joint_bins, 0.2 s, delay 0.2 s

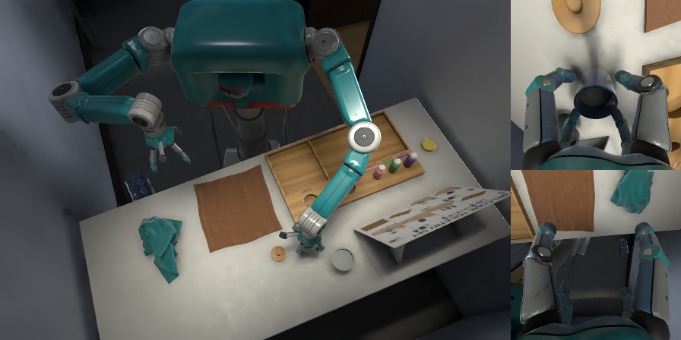R joints 80 59 -51 119 -77 105 14, 372 -201 360, 1 1 -100, -43 -90 -1, 126, tips 0 -73 123, 72 0 123, 0 72 123, -72 0 123. L joints 68 38 -83 63 -95 69 -87, 549 246 52, 0 0 -100, -58 -82 0, 73, tips 0 43 123, 44 0 123, 0 -43 123, -43 0 123. Torso joints 542. Base. Camera 908 165 1355, -43 -8 -90, -6 100 -6

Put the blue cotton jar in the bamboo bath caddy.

128 128 128 128 128 128 128 255 128 128 128 128 128 128 128 128 128 128 128 128 128 128 128 128 128 128 128 114 128 125 128 125 128 128 128 131 128 131 128 128 128 128 128 128
